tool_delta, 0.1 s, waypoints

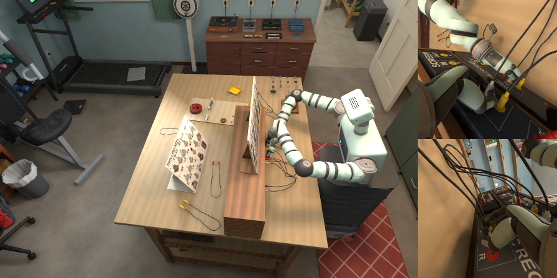R 300 1368 989, -52 78 -36, -9 -47 -88, 0, tips 17 32 89, 18 45 91, 6 38 53. L 284 1250 999, -45 82 -36, -16 -47 -87, 1, tips 18 -30 90, 15 -49 92, 5 -38 53. Base. Camera 1413, -5 76 65, 100 6 0

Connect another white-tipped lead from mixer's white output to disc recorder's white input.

R495498504500500500501t498502498i499498497m500500504 L497500503499499499499t500498499i500503499m500501501 B500500500
